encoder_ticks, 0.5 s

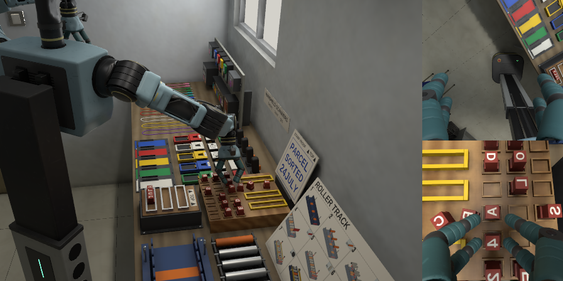R joints 41 47 -64 64 -123 92 72, 405 -426 38, -38 -26 -89, -57 82 1, 30, tips 19 -23 131, 19 23 131, -19 22 131, -19 -23 131. L joints 139 61 -109 123 -58 98 -29, 352 213 464, 0 0 -100, 0 -100 0, 112, tips 19 66 131, 19 -66 131, -19 -66 131, -19 66 131. Torso joints 888. Base. Camera -768 -871 911, 79 36 -49, 42 -91 2
2520,2578,1315,2780,650,3092,2870,30,19,-23,131,19,23,131,-19,22,131,-19,-23,131,3625,2738,807,3447,1390,3161,1714,112,19,66,131,19,-66,131,-19,-66,131,-19,66,131,888,0,0,2048

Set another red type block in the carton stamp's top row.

2519,2578,1315,2780,650,3090,2870,22,19,-19,131,19,19,131,-19,17,131,-19,-18,131,3625,2738,807,3447,1389,3161,1714,112,19,66,131,19,-66,131,-19,-66,131,-19,66,131,888,0,0,2048
